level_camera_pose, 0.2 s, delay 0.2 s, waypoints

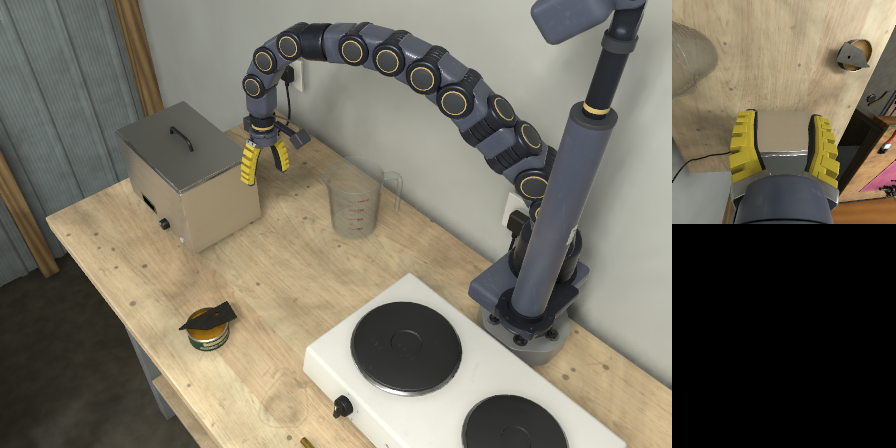R -136 734 875, -3 99 -15, -74 -12 -66, 54. Camera 1872, 0 71 71, 100 1 0
R466684469497599485426488434054

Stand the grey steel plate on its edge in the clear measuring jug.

R454704461488590459434462435021
